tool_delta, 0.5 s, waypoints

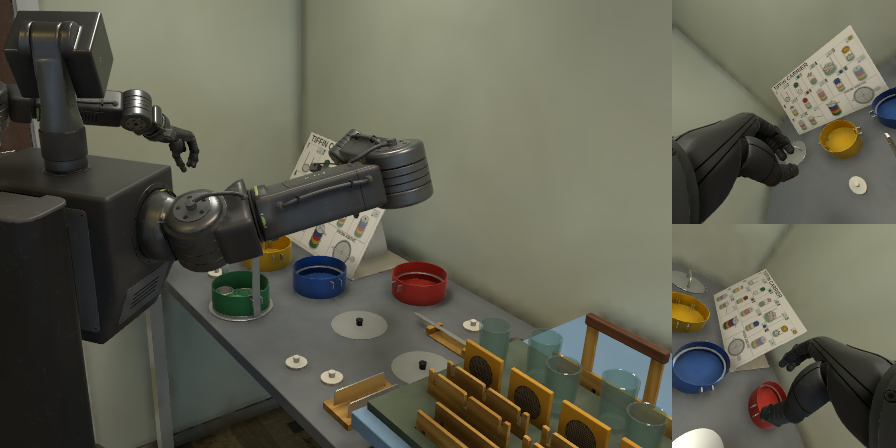R 61 553 1463, 7 98 18, 25 -20 95, 55, tips 13 5 104, 20 71 106, 5 74 105, -9 33 56, -18 32 50. L -337 520 1614, 11 98 17, -51 21 -83, 12, tips 12 -27 105, 20 -51 105, 5 -51 105, -8 -33 56, -18 -32 50. Base. Camera 820, 1 38 93, 100 -2 0

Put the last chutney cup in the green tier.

R379459555504490527463t500520500i500484500m500481500r500500500l500500500 L500500501500500500501t500500500r500500500l500500500 B500500500
